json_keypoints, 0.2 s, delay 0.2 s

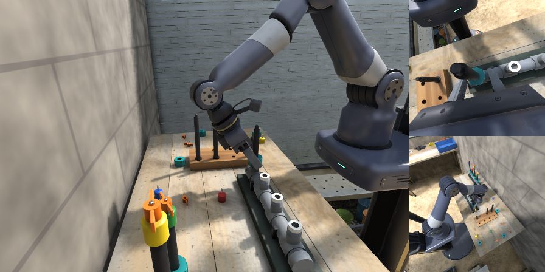R 453 104 95, -56 1 -83, 1 100 0, 49. Base. Camera 628 636 401, -7 -92 -39, -99 10 -4
{"arm": {"points": [520.4, 103.2, 194.5, 453.1, 69.5, 95.0, 453.8, 138.2, 95.0]}, "base": [0.0, 0.0, 0.000]}

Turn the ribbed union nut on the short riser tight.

{"arm": {"points": [497.5, 154.5, 194.9, 476.8, 81.9, 95.5, 426.6, 128.8, 95.6]}}
